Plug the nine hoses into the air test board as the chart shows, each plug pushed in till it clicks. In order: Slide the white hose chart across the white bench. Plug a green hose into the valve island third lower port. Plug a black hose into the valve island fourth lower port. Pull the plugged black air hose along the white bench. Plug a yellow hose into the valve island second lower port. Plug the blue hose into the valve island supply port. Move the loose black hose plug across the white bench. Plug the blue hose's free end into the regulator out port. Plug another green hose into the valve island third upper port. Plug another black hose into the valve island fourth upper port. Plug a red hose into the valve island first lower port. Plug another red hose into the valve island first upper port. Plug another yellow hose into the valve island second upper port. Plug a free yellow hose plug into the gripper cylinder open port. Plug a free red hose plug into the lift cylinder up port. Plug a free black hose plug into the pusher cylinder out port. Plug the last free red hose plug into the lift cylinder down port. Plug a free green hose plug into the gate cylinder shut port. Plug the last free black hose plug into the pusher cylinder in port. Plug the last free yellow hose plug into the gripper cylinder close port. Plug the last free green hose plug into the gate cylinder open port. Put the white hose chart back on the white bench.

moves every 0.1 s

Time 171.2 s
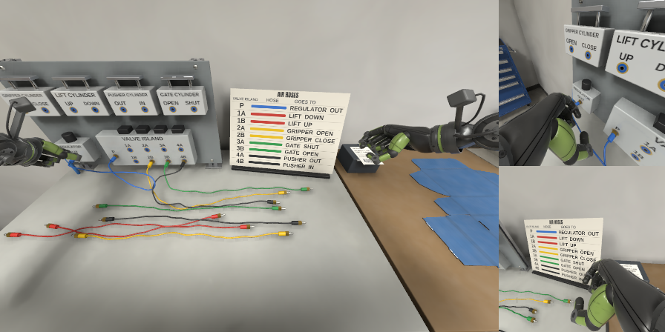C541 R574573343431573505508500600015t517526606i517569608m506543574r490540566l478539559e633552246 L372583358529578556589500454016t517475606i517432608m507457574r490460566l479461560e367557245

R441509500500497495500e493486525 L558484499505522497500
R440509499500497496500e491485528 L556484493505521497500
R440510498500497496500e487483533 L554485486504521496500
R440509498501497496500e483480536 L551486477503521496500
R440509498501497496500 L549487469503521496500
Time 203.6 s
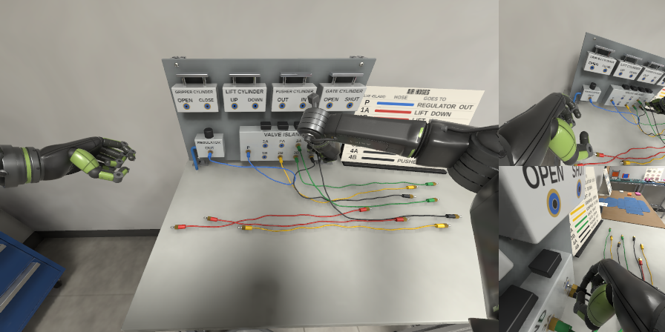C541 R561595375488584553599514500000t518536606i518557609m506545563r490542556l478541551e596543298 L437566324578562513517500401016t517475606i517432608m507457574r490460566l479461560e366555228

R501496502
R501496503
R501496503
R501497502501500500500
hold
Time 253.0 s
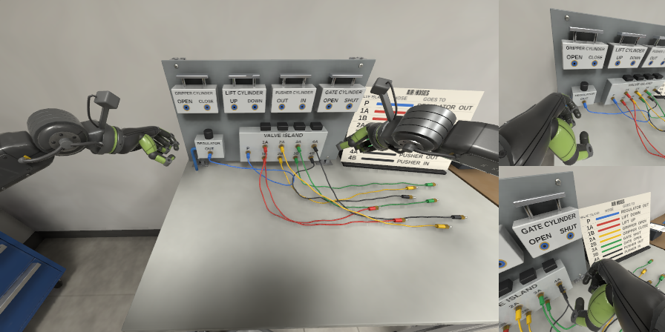C542 R573574356448573545571507570015t517525606i517568607m506543574r490540566l479539559e627544263 L456575346565576503505499400016t517475606i517432608m507457574r490460566l479461560e372557263

R552489467506478502500 L554506516500502505500
R548490462505478503500 L553508508500502505500
R546491461504478503500 L551509500501502505500
R545491460504477503500 L550511489501503505500
R543491460504477504500 L551514480500503505500
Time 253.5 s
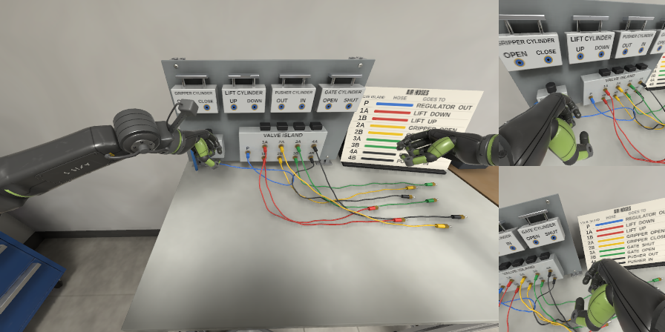C542 R597569335429566526537503593015t517525606i517568607m506543574r490540566l479539559e634559230 L484581346557582500500500400016t517475606i517432608m507457574r490460566l479461560e387557286

R538491464504480504500e498515479 L551515476500503504500
R531493470503483503500e499510491 L550515475500503504500
R517495482502489502500e499506497 L550516475500503505500e539499530
L550515475500502505500e544497528
L550515474500503505500
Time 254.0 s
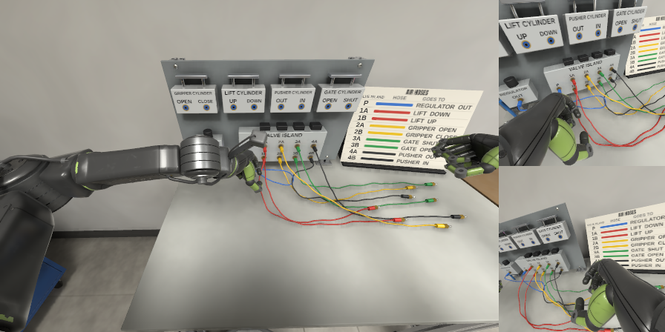C542 R608566325422561514517499598015t517525606i517568607m506543574r490540566l479539559e633564223 L512590332550587498495500400016t517475606i517432608m507457574r490460566l479461560e407557301

R498500499 L550516474500503505500
L551515474500503505500
L551514474500503505500
L550514474501503505500
L549514475501503504500
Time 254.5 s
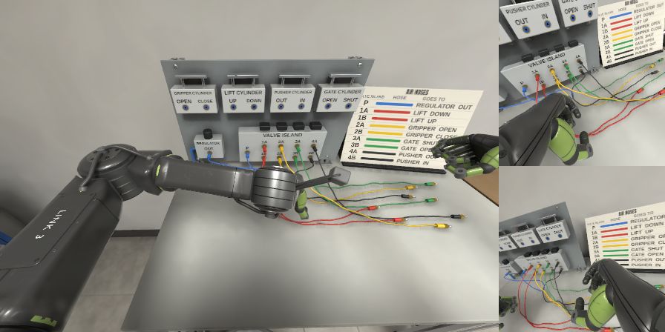C542 R608566325422561514517500598015t517525606i517568607m506543574r490540566l479539559e633564224 L540599318541591496489500401016t517475606i517432608m507457574r490460566l479461560e438558310

L543513477500502504500
L535510481501502503500
L520505489
L505501496500500500500
hold
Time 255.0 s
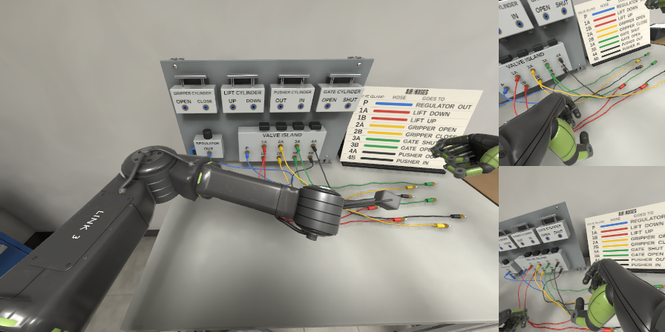C542 R607566325422561514517500598015t517525606i517568607m506543574r490540566l479539559e633564224 L552603312537593495487500401016t517475606i517432608m507457574r490460566l479461560e456559310

L499499499500500500500
hold
hold
hold
L498499499
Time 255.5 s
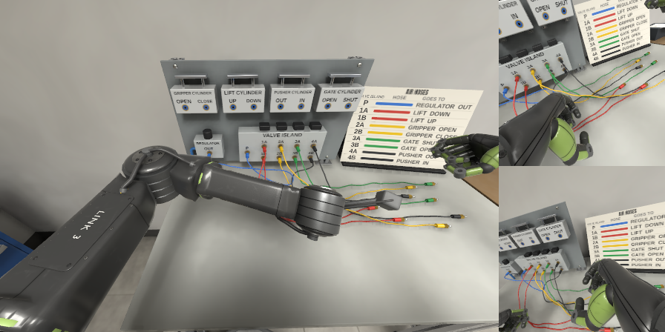C542 R608566325422561514517500598015t517525606i517568607m506543574r490540566l479539559e633564224 L552603312537593495487500401016t517475606i517432608m507457574r490460566l479461560e456559310

R497498498 L497498499
L497498500
hold
L499499499
hold
B500499500
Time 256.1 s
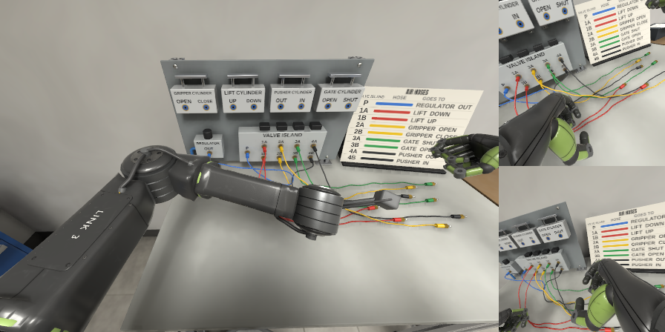C542 R607566324422561514517500598015t517525606i517568607m506543574r490540566l479539559e633564223 L552603312537593495487500401016t517475606i517432608m507457574r490460566l479461560e456558310

B500494500
B501487500
B501479500
B501472500
B501466500
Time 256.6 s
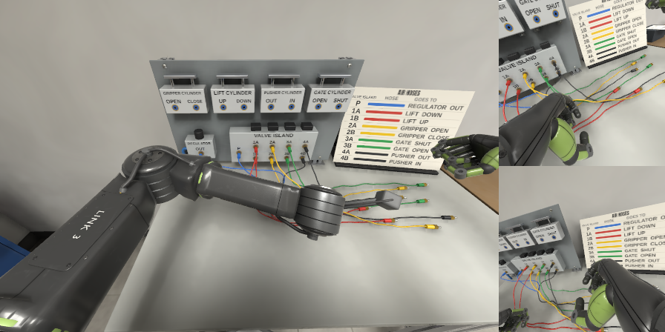C542 R608566324422561514517500598015t517525606i517568607m506543574r490540566l479539559e632564223 L553603312537593495487500401016t517475606i517432608m507457574r490460566l479461560e455558310

B502461500
B502455499
B502451499
B502448500
B503445500
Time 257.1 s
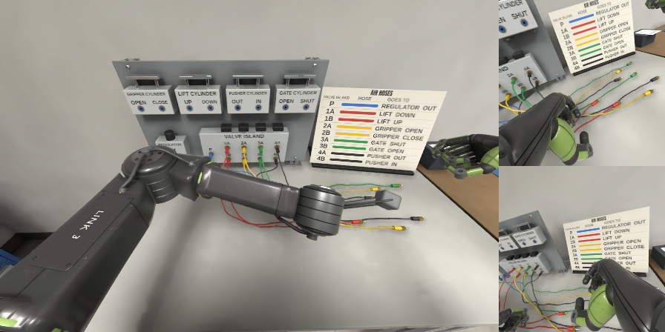C542 R608566324422561514517500598015t517525606i517568607m506543574r490540566l479539559e630564223 L552603312537593495487500401016t517475606i517432608m507457574r490460566l479461560e454558310

B503444500
B502443500
B502443500
B503445499
B503448499
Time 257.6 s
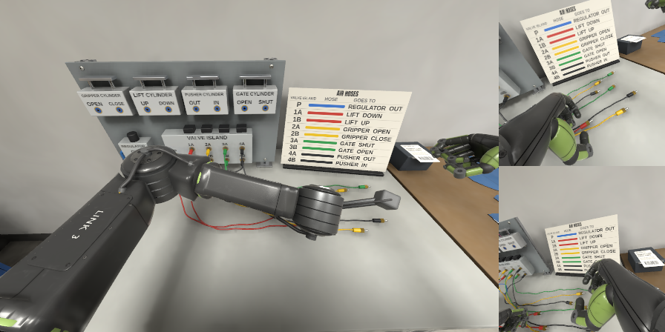C541 R607566325422561514517500598015t517525606i517568607m506543574r490540566l479539559e629564224 L552603312537593495487500401016t517475606i517432608m507457574r490460566l479461560e452558310

B502451500
B502455500
B502460500
B501465500
B501471500
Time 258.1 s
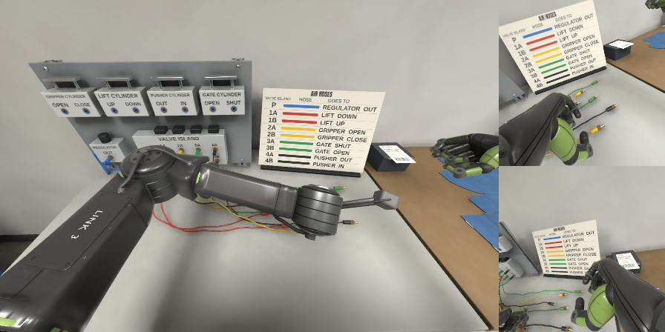C542 R607566324422561514517500598015t517525606i517568607m506543574r490540566l479539559e630564223 L551603312537593495487500401016t517475606i517432608m507457574r490460566l479461560e453558310

B501478499
L498499499 B501485499
B500493500
hold
hold
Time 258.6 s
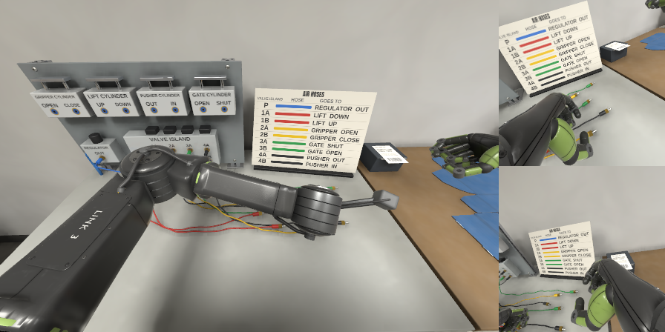C542 R607566324422561514517500599015t517525606i517568607m506543574r490540566l479539559e632564224 L551603312537593495487500401016t517475606i517432608m507457574r490460566l479461560e455558310

hold
hold
L501500499
L500502499
R498498499 L498506499
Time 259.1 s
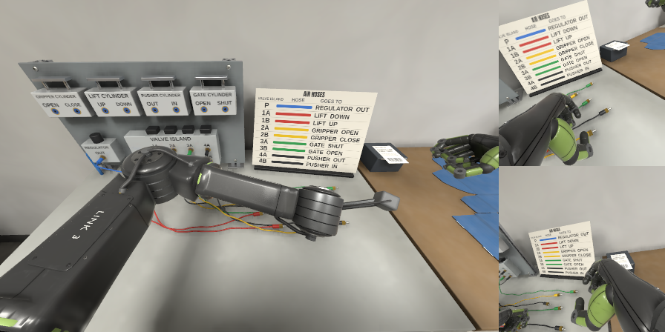C542 R607566324422561514517500598015t517525606i517568607m506543574r490540566l479539559e633564224 L552604312537593495487500401016t517475606i517432608m507457574r490460566l479461560e456559310

L498512500
L498518500
L499521500
L499523500e500522498
L499521500e499527497
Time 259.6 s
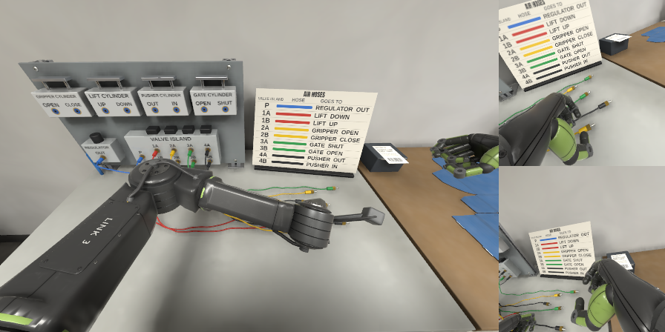C542 R607566324422561514517500598015t517525606i517568607m506543574r490540566l479539559e633564224 L552615312537593495487500401016t517475606i517432608m507457574r490460566l479461560e456566309

L499517500e500521497
L499508500e502510498
L499502499
hold
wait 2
L498500500
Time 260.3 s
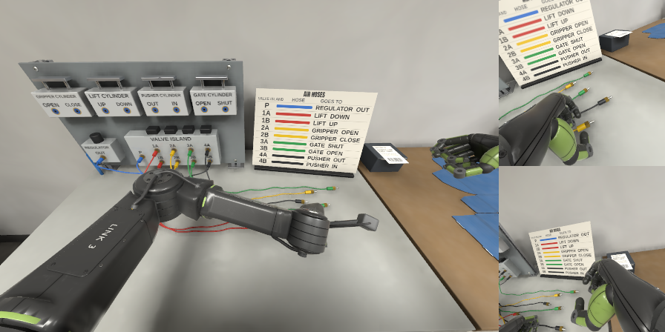C542 R607566324422561514517500598015t517525606i517568607m506543574r490540566l479539559e633564224 L552619312537593495487500401016t517475606i517432608m507457574r490460566l479461560e455572309

L497502502500499500500
L497503502
L497503502500499500500e500510498
L497503502500498500500e499514497
L497503502e500512497
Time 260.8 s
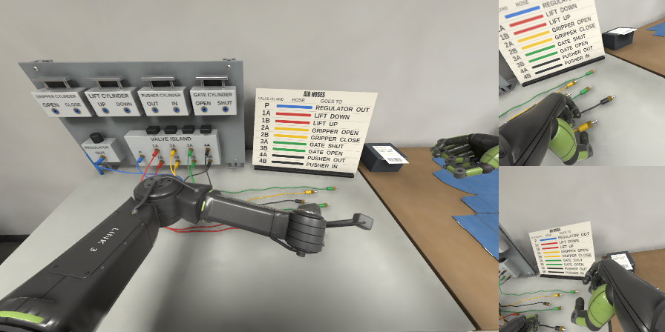C542 R607566325422561514517500598015t517525606i517568607m506543574r490540566l479539559e633564224 L551621314537593496489500401016t517475606i517432608m507457574r490460566l479461560e454575308

L497503502e500507498
L497504502500499500500
L498503501
L499504500
L499504499
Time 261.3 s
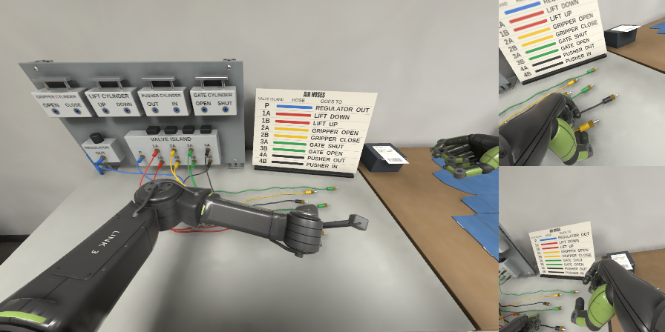C542 R607566324422561514517500598015t517525606i517568607m506543574r490540566l479539559e633564223 L550624315537593496490500400016t517475606i517432608m507457574r490460566l479461560e454578307

L499504499
L499504499
L499504499
L499504499
L499504499
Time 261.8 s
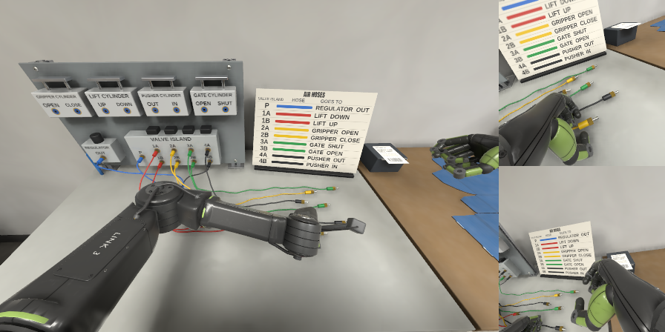C542 R607566324422561514517500598015t517525606i517568607m506543574r490540566l479539559e633564223 L550626315537593496490500400016t517475606i517432608m507457574r490460566l479461560e454579307

L499504499
L499504499
L499505499e501507498
L499499499e502500500
Lt500500501
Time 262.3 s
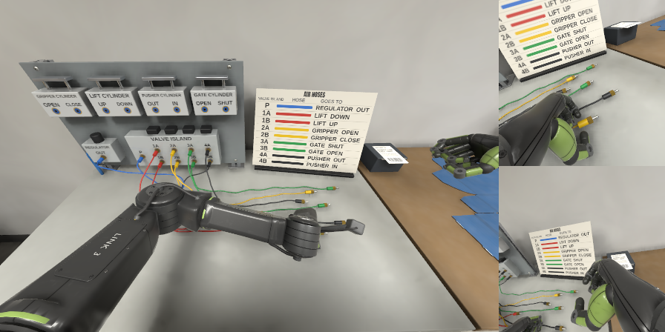C541 R607566324422561514517500598015t517525606i517568607m506543574r490540566l479539559e633564224 L550627315537593496490500400015t517474606i517432607m507457574r490460566l479461560e454580307

L500499500i500501501
hold
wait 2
L499500500t500495500i500505500
L500500501500500499500
L500501501
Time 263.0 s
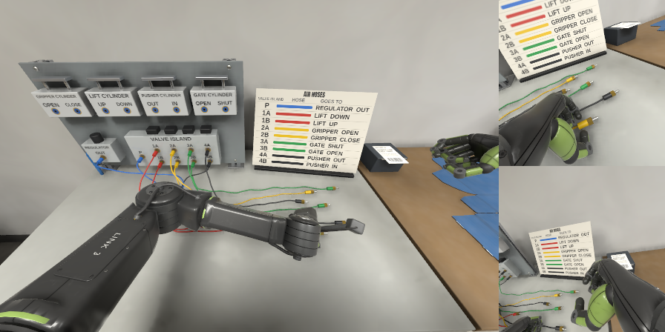C542 R607566325422561514517500598015t517525606i517568607m506543574r490540566l479539559e633564224 L550627315537593497490500400010t518471606i517436608m507457574r490460566l479461560e454580307

Lt500497499i501504498m500500499
Lt501489495i502512494m500500497r500500498l500499498
L499500499t502482491i504518489r500500497l501500497
Lt502485493i503514493m500500497r500500497l501499497
Lt501491497i502509497m500500497r500500497l501499497
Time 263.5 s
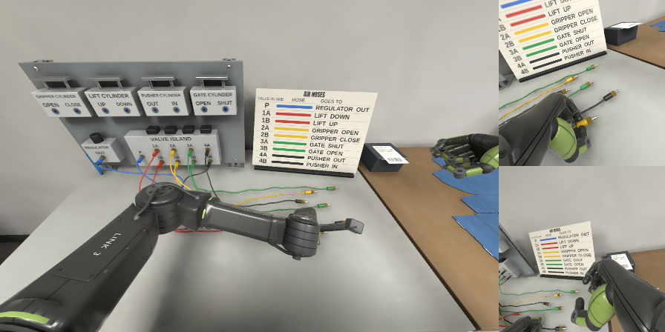C542 R607566324422561514517500598015t517525606i517568607m506543574r490540566l479539559e633564224 L550627315538593497490500400000t518464604i519442605m507457571r490460563l479461557e453580307

Lt500496499i501505499m500500497r500500497
Lt500497499i501505499m500500497r500500497l500500498
Lt500492496i501509496m500500497r500500497l500500498
Lt501489494i502512494m500500497l500500498
Lt501486493i502514493m500500497r500499497l500499498
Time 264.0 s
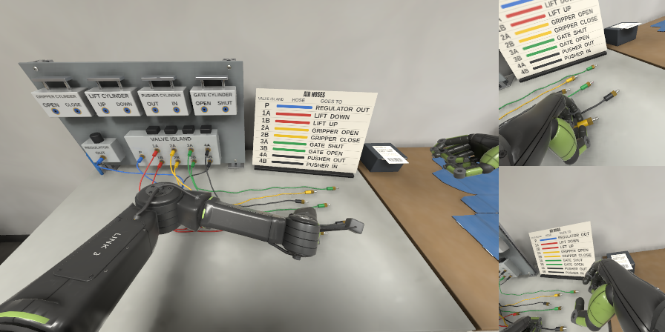C542 R607566324422561514517500598015t517525606i517568607m506543574r490540566l479539559e633564224 L550627315538593496490500400000t518464605i520443607m507456566r490460559l479460553e453580307

Lt502484491i502516491m500500497l500499498
Lt502481489i500518489m500499498
Lt503479486i503520486m500499498r500499499l500499499
Lt503478485i504521485m500499499
Lr499499499
